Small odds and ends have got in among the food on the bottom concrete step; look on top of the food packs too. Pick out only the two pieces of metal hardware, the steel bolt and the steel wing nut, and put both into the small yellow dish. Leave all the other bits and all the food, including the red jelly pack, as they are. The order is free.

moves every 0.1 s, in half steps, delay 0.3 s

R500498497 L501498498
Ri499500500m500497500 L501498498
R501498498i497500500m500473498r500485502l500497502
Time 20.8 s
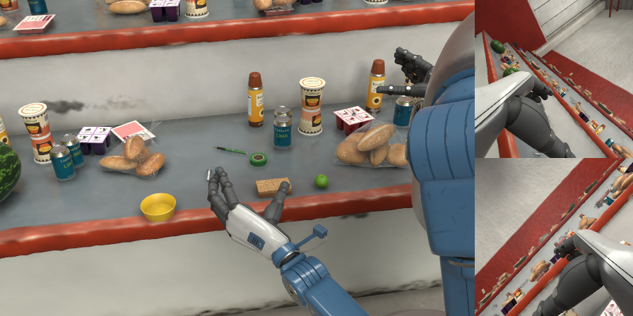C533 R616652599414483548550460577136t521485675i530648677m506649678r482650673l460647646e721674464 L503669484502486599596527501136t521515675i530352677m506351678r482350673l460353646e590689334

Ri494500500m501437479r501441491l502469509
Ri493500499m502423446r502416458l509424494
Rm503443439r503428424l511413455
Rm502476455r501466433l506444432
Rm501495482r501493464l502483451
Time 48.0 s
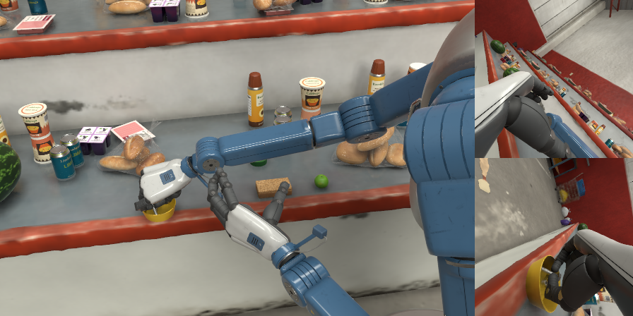C533 R426732539460582541417485447000t525553654i526578657m509564589r486561580l468560572e581661539 L503669484502486599596527501136t521515675i530352677m506351678r482350673l460353646e590689333

Rt500497500m500497511r500498504l502496506
Rm500498511r500498509l501498505
Rm500499507l501499503
Rr500499504l500500502
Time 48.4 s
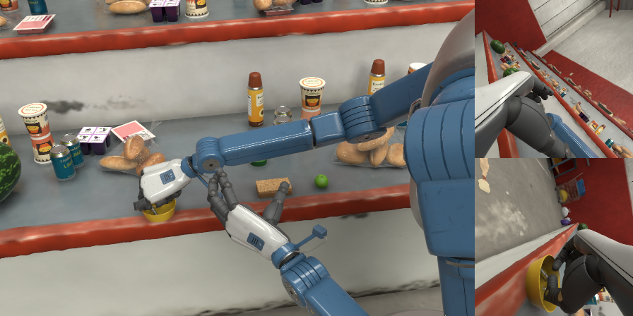C533 R426732539460582541417485447003t524549654i525583657m509563593r486559582l469558575e581661539 L503669484502486599596527501136t521515675i530352677m506351678r482350673l460353646e590689333

Rm500500503r500500503l501500502
Rm499500503r500500503l501500502
Rm499501503l501500502
Rr500500503l500500502
Rm500501501r500499502l500500503
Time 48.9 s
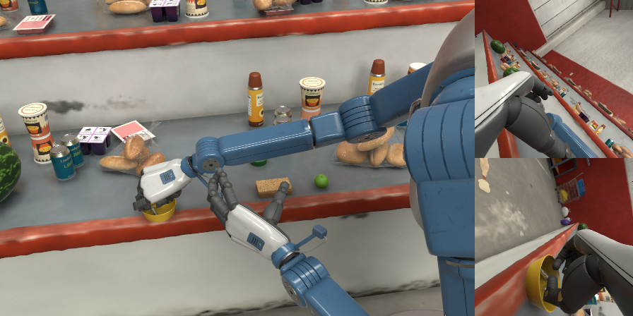C533 R426732539460582541417485447004t524548654i525585657m509561603r486558590l469556580e581661539 L503669484502486599596527501136t521515675i530352677m506351678r482350673l460353646e590689333

hold
R501496498l501500502
hold
hold
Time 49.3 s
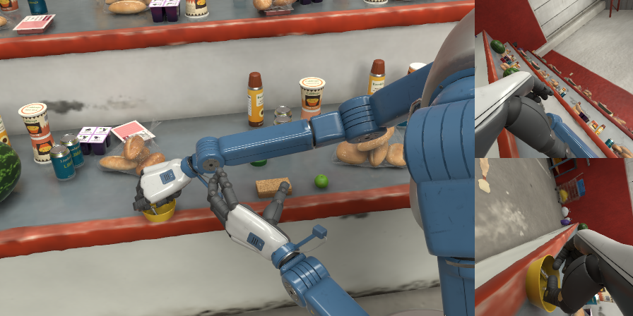C533 R426732539460582541417485447004t524548654i525585657m509562605r486557594l469556583e581661539 L503669484502486599596527501136t521515675i530352677m506351678r482350673l460353646e590689333

R503478500
R506456499
R512434497
R521424493t500498500i500502499
R533414490t500497500
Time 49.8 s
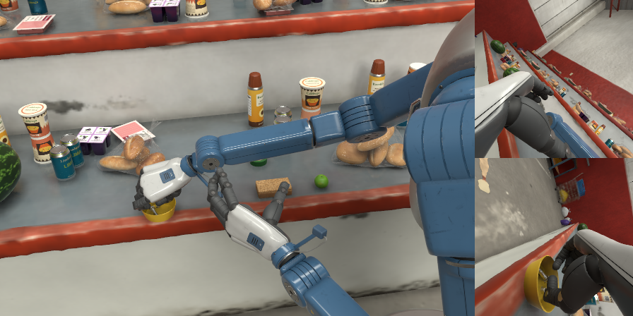C533 R426730539460582541417485447004t524548654i525585657m509562605r486557594l470556584e581661540 L503669484502486599596527501136t521515675i530352677m506351678r482350673l460353646e590689333

R546410490t500498500i500501500
R559414486t500496500i499504500
R565420482t500499500i499502500
R565434482t500496500i499505500
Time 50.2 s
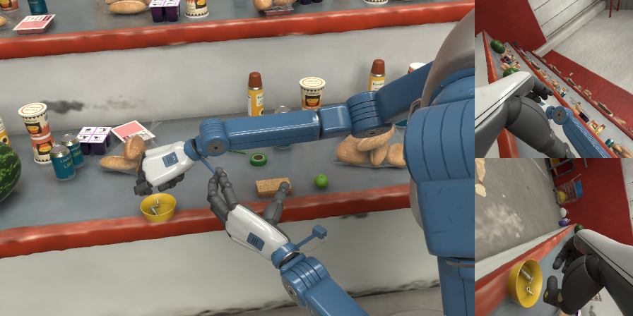C533 R431714537459582541417485447007t524546654i526587656m509562606r486557594l470556584e587661545 L503669484502486599596527501136t521515675i530352677m506351678r482350673l460353646e590689333

R561448484t500499500i500501500
R553462488t500496500i500504500
R540472491t499494500i499505500
R522486494t500495500
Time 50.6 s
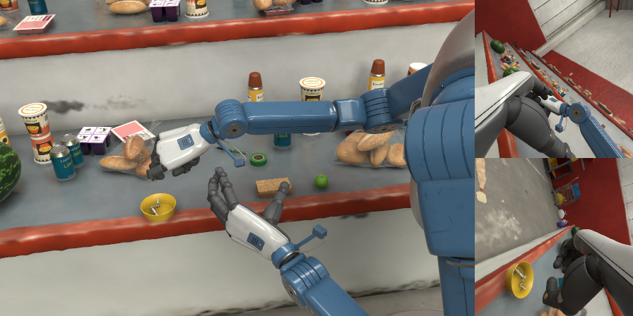C533 R444699534459581541417484447012t524543654i525591656m509562606r486557594l470556584e597662553 L503669484503486599596527501136t521515675i530352677m506351678r482350673l460353646e590689333

R508494496
hold
hold
hold
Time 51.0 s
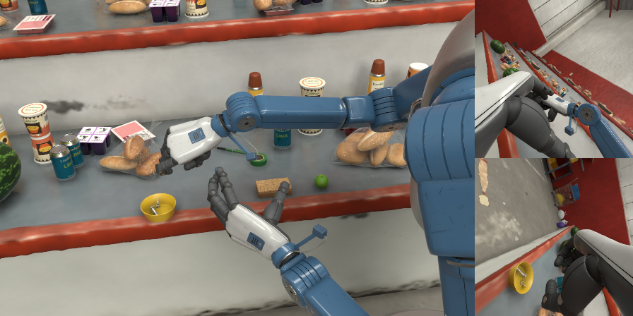C533 R450695533459582541417485447020t524538654i524596656m509562606r486557594l470556584e603663556 L503669484502486599596527501136t521515675i530352677m506351678r482350673l460353646e590689333

hold
hold
hold
hold
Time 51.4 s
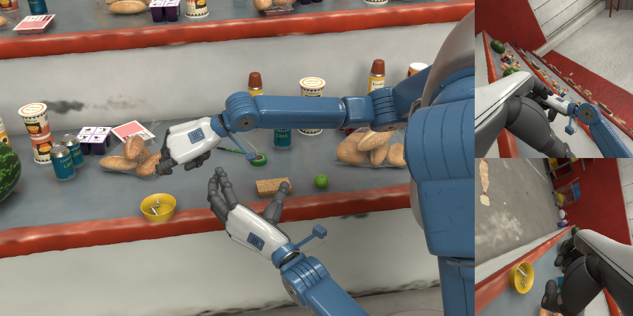C533 R450695533460582541417485447020t524538654i524596656m509562606r486557594l470556584e603663556 L503669484502486599596527501136t521515675i530352677m506351678r482350673l460353646e590689333

hold
hold
hold
hold
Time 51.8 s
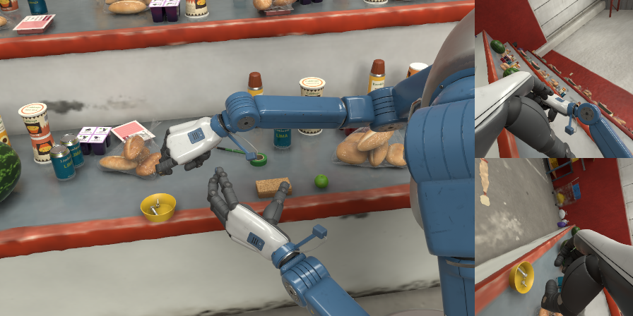C533 R450695533460582541417485447020t524538654i524596656m509562606r486557594l470556584e603663556 L503669484502486599596527501136t521515675i530352677m506351678r482350673l460353646e590689333

done
